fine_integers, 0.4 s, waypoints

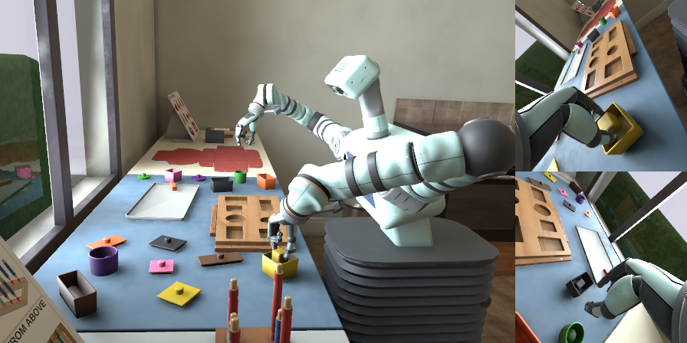R 480 -343 972, 0 0 -100, 86 50 0, 18, tips 13 18 104, 12 61 105, 6 36 62. L 417 288 855, 0 0 -100, -53 85 0, 16, tips 12 -19 104, 12 -58 105, 5 -37 58. Base. Camera 536 1065 1247, -7 -96 -26, -100 6 5
47988,-34341,97216,-15655,-27232,-74,1817,1283,1811,10435,1249,6131,10547,553,3645,6191,41657,28822,85518,8592,-30205,-56,1610,1240,-1879,10429,1236,-5810,10546,543,-3689,5760,0,0,0

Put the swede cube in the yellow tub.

47987,-34354,97214,-15653,-27227,-77,1806,1294,1788,10437,1235,6145,10548,551,3658,6159,41666,28830,85530,8593,-30203,-59,2070,1241,-1635,10429,1242,-6196,10549,539,-3690,5856,-1,8,5
